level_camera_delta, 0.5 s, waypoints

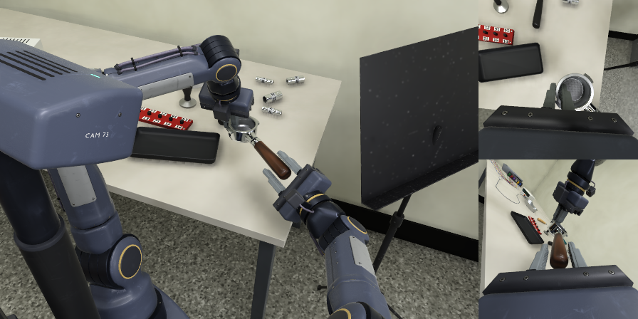R 103 577 641, -48 0 88, 56 -76 31, 40. L 4 572 780, 12 93 35, 95 0 -31, 9. Base. Camera 761, 3 66 75, 100 -4 0

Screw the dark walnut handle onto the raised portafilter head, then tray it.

R500500500560500391500 L500499500500500499491 B500500500
